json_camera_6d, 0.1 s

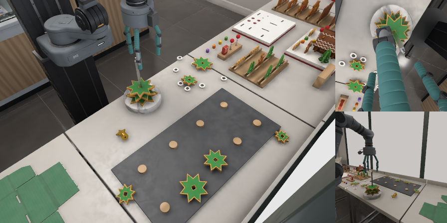R -89 -199 830, 1 65 76, -92 31 -25, 101. Base. Camera 725, -3 -64 -77
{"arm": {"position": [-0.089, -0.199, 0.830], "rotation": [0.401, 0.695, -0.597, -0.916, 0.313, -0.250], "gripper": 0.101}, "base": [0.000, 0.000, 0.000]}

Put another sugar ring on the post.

{"arm": {"position": [-0.073, -0.218, 0.842], "rotation": [0.409, 0.692, -0.595, -0.913, 0.319, -0.255], "gripper": 0.061}, "base": [0.000, 0.000, 0.000]}
